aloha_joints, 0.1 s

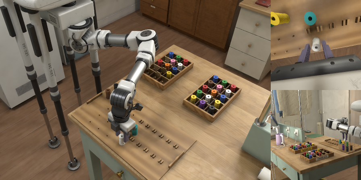R joints -28 103 93 98 77 85 20, 723 -194 955, 0 0 -100, 100 1 0, 38. Torso joints 641. Base. Camera 1236 -663 1874, -50 53 -69, 73 69 1
[-0.482, 1.796, 1.621, 1.714, 1.350, 1.490, 0.344, 0.34, 0.641, 0.000, 0.000, 0.000]

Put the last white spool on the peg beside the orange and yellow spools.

[-0.479, 1.795, 1.621, 1.710, 1.350, 1.490, 0.345, 0.00, 0.641, 0.000, 0.000, 0.000]
